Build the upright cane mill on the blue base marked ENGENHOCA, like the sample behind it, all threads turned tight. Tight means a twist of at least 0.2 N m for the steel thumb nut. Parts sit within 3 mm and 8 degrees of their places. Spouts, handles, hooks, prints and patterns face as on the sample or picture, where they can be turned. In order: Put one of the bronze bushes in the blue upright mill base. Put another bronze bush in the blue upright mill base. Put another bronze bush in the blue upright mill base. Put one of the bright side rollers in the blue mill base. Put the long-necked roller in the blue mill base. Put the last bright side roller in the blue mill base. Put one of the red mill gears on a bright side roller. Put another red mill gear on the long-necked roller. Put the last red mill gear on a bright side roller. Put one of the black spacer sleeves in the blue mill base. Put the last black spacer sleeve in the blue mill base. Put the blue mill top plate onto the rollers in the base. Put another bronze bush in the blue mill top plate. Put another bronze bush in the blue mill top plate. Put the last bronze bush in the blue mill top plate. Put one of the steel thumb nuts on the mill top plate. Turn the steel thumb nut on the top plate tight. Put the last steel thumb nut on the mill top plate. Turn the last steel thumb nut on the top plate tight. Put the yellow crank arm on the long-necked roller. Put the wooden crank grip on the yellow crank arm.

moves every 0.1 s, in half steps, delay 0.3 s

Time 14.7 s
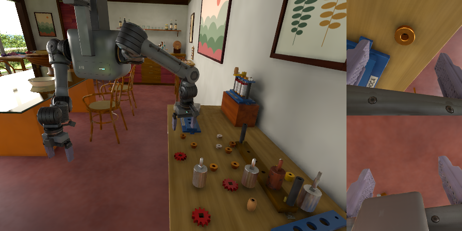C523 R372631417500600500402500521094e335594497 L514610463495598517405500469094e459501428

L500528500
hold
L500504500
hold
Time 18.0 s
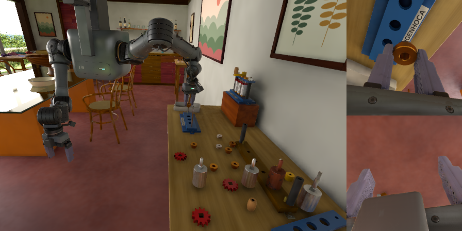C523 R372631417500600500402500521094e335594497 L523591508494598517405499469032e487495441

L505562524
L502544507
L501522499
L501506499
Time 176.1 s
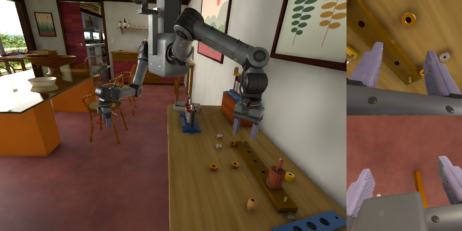C523 R396631503500600500445500584094e426594585 L573586402503600503426500567059e514486439

B503548501
B503541500
B502534500
B501526500
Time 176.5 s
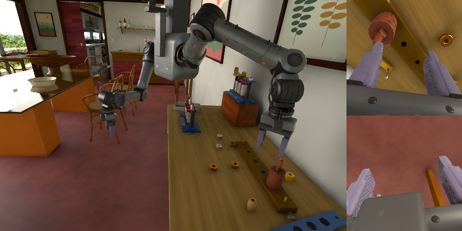C523 R409631479500600500445500584094e439594562 L587585379503600503426500567059e527486416

B501518500
B501508500
hold
hold
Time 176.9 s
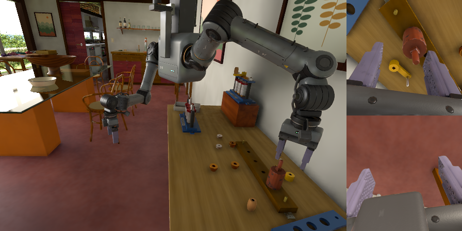C523 R417631465500600500445500584094e447594548 L595585365503600503426500567059e535486402

hold
hold
hold
hold
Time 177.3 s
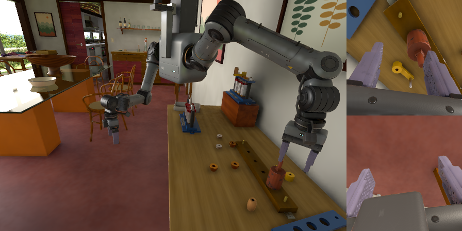C523 R417631464500600500445500584094e447594546 L596586364503600503426500567059e536486401

hold
hold
L501500499
L505506489500508500500
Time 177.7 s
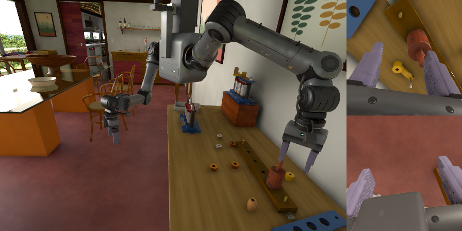C523 R418631464500600500445500584094e447594546 L596586364503600503426500567059e536486401

L508516477501516499500
L513528466501522499500
L517538456501526499500
L518544451501530499500
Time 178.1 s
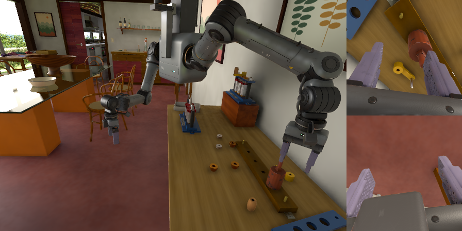C523 R418631464500600500445500584094e448594546 L596586362503600503428500569059e537486400

L520546450501532499500
L520548450501532499500
L520550450500532497500
L517556453499530499500
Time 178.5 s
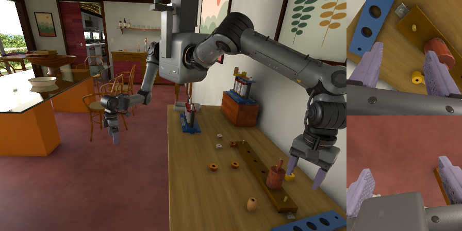C523 R418631464500600500445500584094e448594546 L600594353505600504443500582059e544495398

L514560458499524499500
L512552473499516499500
L505540489499508499500
L501524496
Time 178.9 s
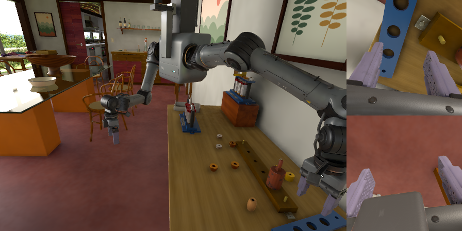C523 R418631464500600500445500584094e448594546 L604606342507600503464499593059e555508397

hold
hold
hold
hold
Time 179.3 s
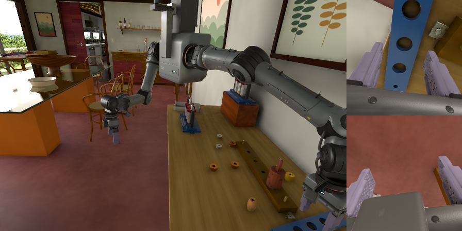C523 R418631464500600500445500584094e448594546 L605615339508600503472500596059e560516398

hold
L499500501
hold
L499500501
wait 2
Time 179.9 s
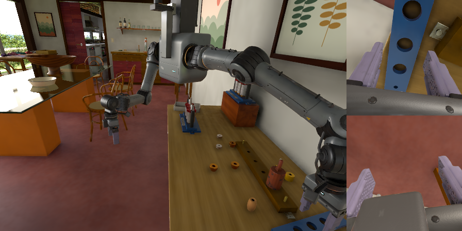C523 R418631464500600500445500584094e448594546 L605615339508600502471500596059e560516398

L500518500
L500538500
L501540501
L501532501
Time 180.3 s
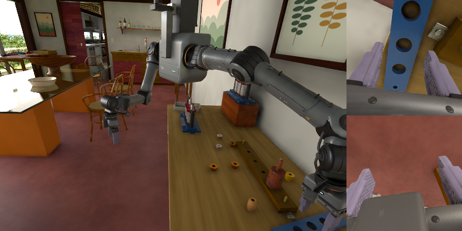C523 R418631464500600500445500584094e448594546 L605615339508600502471500596059e559516398

L500516500
L499504499
L499500499
hold
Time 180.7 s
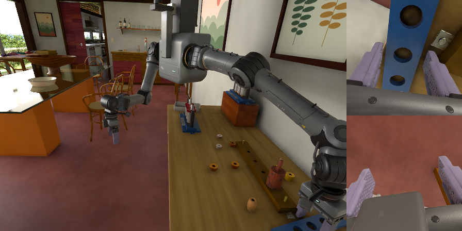C523 R418631464500600500445500584094e447594546 L605623339508600503471500596059e562521398

L500500500500500500476
hold
hold
hold
hold
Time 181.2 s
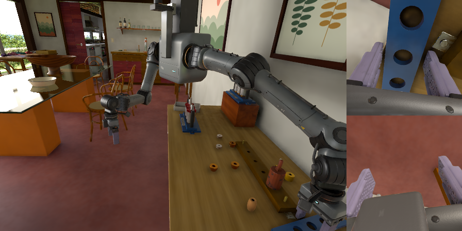C523 R418631464500600500445500584094e448594546 L605623339508600502471500596059e561521398

hold
hold
hold
L500478503
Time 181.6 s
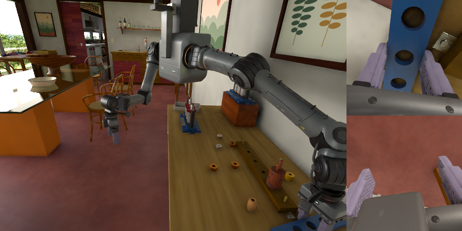C523 R418631464500600500445500584094e448594546 L605623339508600502471500596048e561521398

L499454510500498500500
L497432524500494500500
L497416541501492499500
L497412552501490499500
L498418561501488499500e445432500
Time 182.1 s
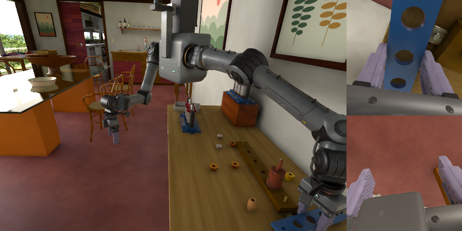C523 R418631464500600500445500584094e447594546 L605617341508600502470500595048e559517398

L496422565503488500500
L495422567501488501500
L495424567500486500500
L495428569501486499500
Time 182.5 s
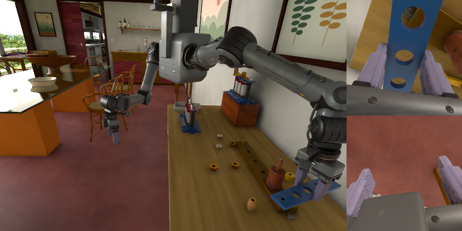C523 R418631464500600500445500584094e447594546 L604599353508600503462500593048e546503396

L495434572501486499500
L494442571501486499500
L496456560503490500500
L497470544503492500500
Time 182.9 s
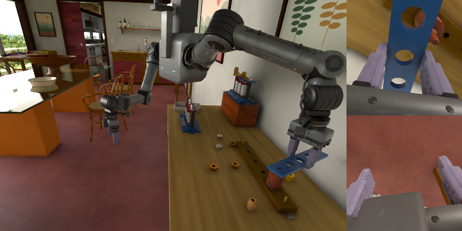C523 R418631464500600500445500584094e447594546 L602584369507600503453500588048e535492398

L498484523
L500492506
hold
L501496499
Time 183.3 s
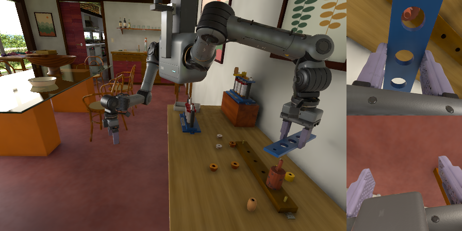C523 R418631464500600500445500584094e447594546 L601576381507600505446500584048e529487400

hold
hold
B501498502
B505494506
B510488513
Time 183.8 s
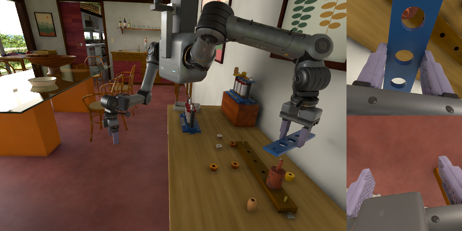C523 R418631464500600500445500584094e447594546 L601576381507600505446500584048e528487400

B515481521
B520475528
B524470534
B529465539
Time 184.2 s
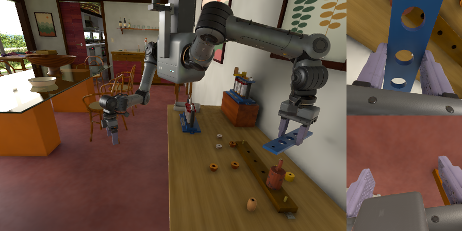C523 R416631462500600500443500582094e444594546 L602575385507600505444500583048e528487402

B533460545
B537457549
B539454553
B542452556
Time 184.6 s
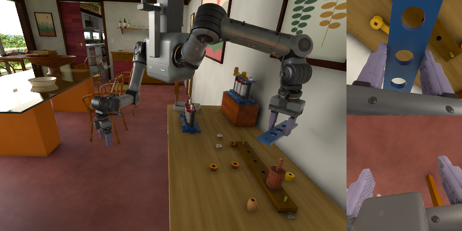C523 R407631458500600500434500575094e427594544 L600575401506600506435500576048e525487409

B544450558
B544448559
B545448560
B545448559
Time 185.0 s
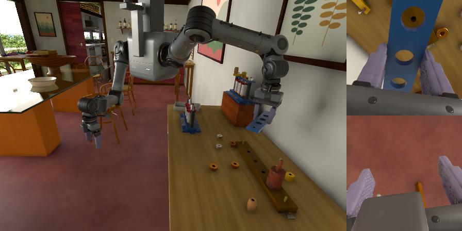C523 R394631449500600500422500563094e401594537 L595576426505600507423500564048e520487420

B543449558
B542451556
B540454553
B537457550
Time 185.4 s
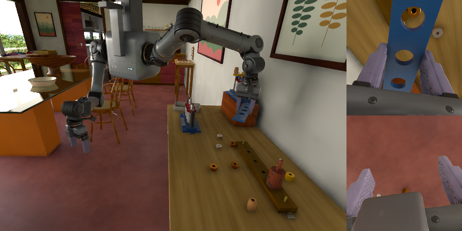C523 R382631436500600500412500547094e373594525 L583576451504600508413500549048e511487432

B533461545
B529465540
B525470534
B520475528
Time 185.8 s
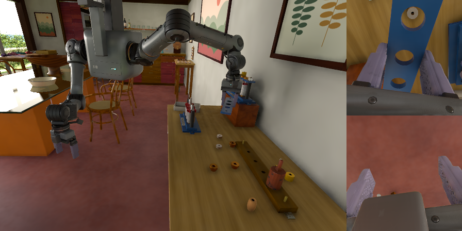C523 R374631424500600500405500533094e350594509 L570576470503600508406500534048e502487440

B515480522
B511486515
B506493508
hold
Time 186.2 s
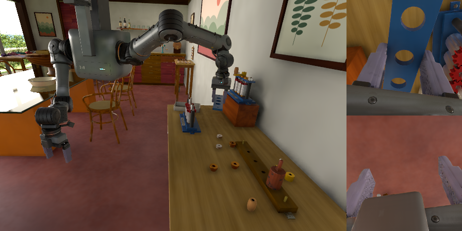C523 R370631415500600500403500523094e336594497 L560576481502600508403500524048e495487445

hold
hold
hold
hold
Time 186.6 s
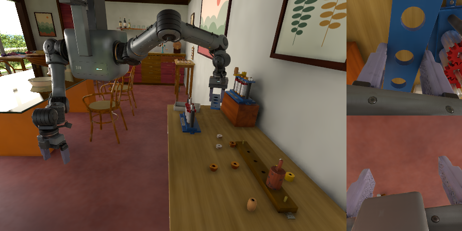C523 R369631413500600500402500521094e333594493 L558576484502600509402500522048e493487446

hold
hold
L485492513500496500500
L467490529500492500500
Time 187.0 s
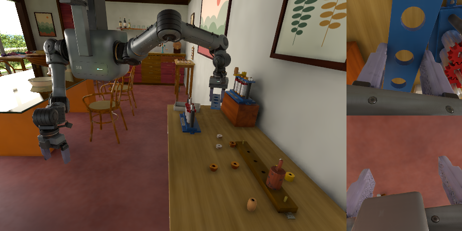C523 R369631413500600500402500521094e333594493 L558576484502600509402500522048e493487446

L449488546500488500500
L437486556500484500500
L431484559501482499500e480480498
L430484560500482500500e482468505
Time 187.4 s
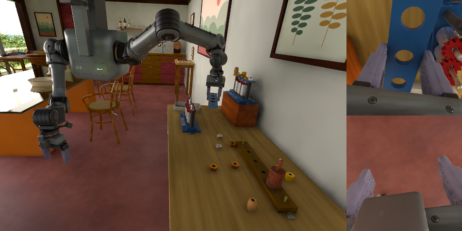C523 R370631413500600500402500521094e333594493 L553575488501600508402500518048e491486445

L428486562501482501500e490478507
L433492560501482501500
L448514547500486500500
L464538532500490500500
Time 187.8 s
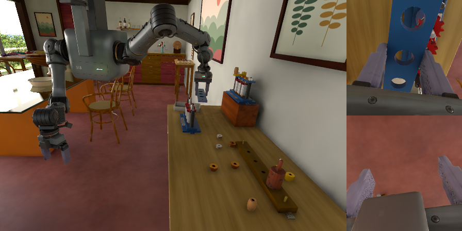C523 R369631413500600500402500521094e333594493 L538572501501600508400500505048e487483444

L482542516
L495534506
L500516500
hold
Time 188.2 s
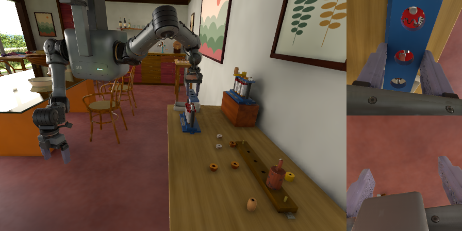C523 R369631414500600500402500521094e333594493 L527578511500600509400500495048e489484445

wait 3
L503496500
hold
L503496500
hold
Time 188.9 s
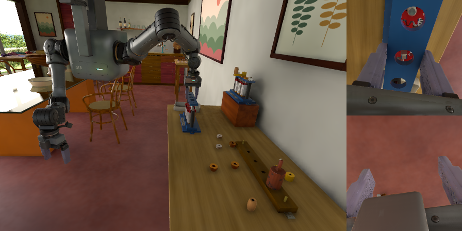C523 R370631413500600500402500521094e333594493 L527582511500600509400500495048e491486446

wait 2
L500500500
L499504499500498500500
L499506499
L500506500
L501504501
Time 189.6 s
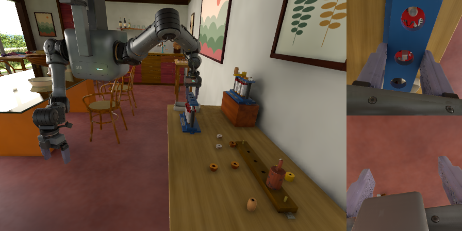C523 R370631413500600500402500521094e333594493 L527582511500600509400500495048e491486446

L501504499
L501506499
L501506499
L501504499
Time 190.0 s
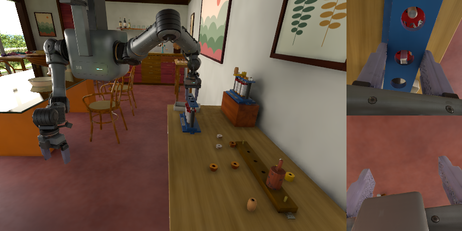C523 R370631413500600500402500521094e333594493 L527584511500600509400500495048e492486446

L503504500
L501506499
L501506499
L501502499
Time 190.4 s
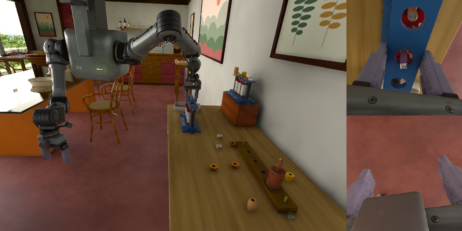C523 R370631413500600500402500521094e333594493 L527586511500600509400500495048e493487446

L503498500
L503496503
L503498503
L500498503
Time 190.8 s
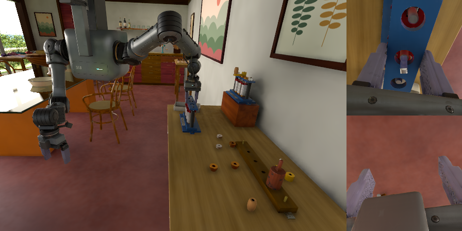C523 R370631414500600500402500521094e333594493 L527588511500600509400500495048e493488446

L499498501
L499498499
L498498496
hold
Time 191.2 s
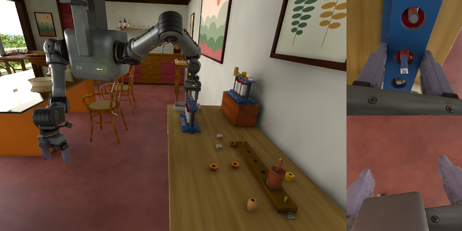C523 R370631413500600500402500521094e333594493 L527589511500600508400500495048e494488447

L503498497
L503500500
L503504500
L500504500
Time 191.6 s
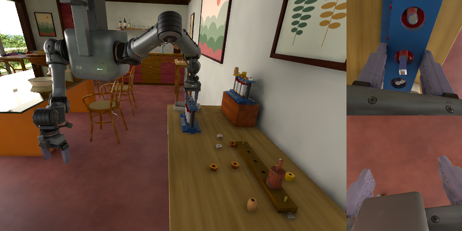C523 R370631414500600500402500521094e333594493 L527589511500600509400500495048e493488446

L500502500
L501500501
hold
hold
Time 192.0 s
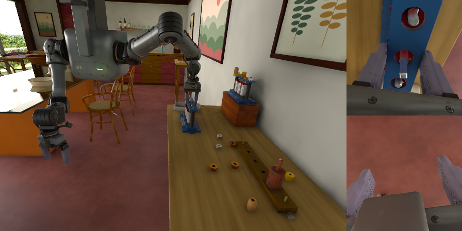C523 R370631413500600500402500521094e333594493 L527590511500600509400500495048e494489446

L501500499500500500510
L501500499500500500509
hold
hold
